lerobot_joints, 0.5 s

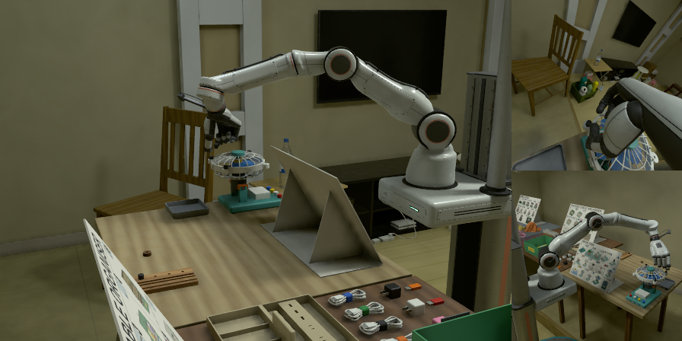R joints 24 49 57 -72 94 92, 663 -446 202, 12 -18 -98, -64 -77 7, 14, tips 25 42 155, 25 92 156, 9 62 106, -14 57 93, -31 55 85. Torso joints 583. Base. Camera 1097 1403 631, -29 -92 -26, -95 31 -1
{"j1.pos": 23.9, "j2.pos": 49.4, "j3.pos": 57.2, "j4.pos": -71.6, "j5.pos": 94.2, "j6.pos": 92.4, "grip.pos": 10, "thumb_x.pos": 24.6, "thumb_y.pos": 41.9, "thumb_z.pos": 155.0, "index_x.pos": 24.8, "index_y.pos": 91.8, "index_z.pos": 156.5, "middle_x.pos": 8.7, "middle_y.pos": 62.0, "middle_z.pos": 105.5, "ring_x.pos": -13.8, "ring_y.pos": 56.7, "ring_z.pos": 93.4, "little_x.pos": -30.6, "little_y.pos": 55.2, "little_z.pos": 84.8, "t1.pos": 583.4, "forward.pos": 0.0, "left.pos": 0.0, "turn_left.pos": 0.0}

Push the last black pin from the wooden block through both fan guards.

{"j1.pos": 17.6, "j2.pos": 42.1, "j3.pos": 67.1, "j4.pos": -70.2, "j5.pos": 84.8, "j6.pos": 96.0, "grip.pos": 10, "thumb_x.pos": 24.7, "thumb_y.pos": 42.1, "thumb_z.pos": 155.0, "index_x.pos": 24.7, "index_y.pos": 91.7, "index_z.pos": 156.3, "middle_x.pos": 8.7, "middle_y.pos": 62.2, "middle_z.pos": 105.9, "ring_x.pos": -13.9, "ring_y.pos": 56.7, "ring_z.pos": 93.3, "little_x.pos": -30.3, "little_y.pos": 55.1, "little_z.pos": 84.8, "t1.pos": 583.4, "forward.pos": 0.0, "left.pos": 0.2, "turn_left.pos": 0.0}
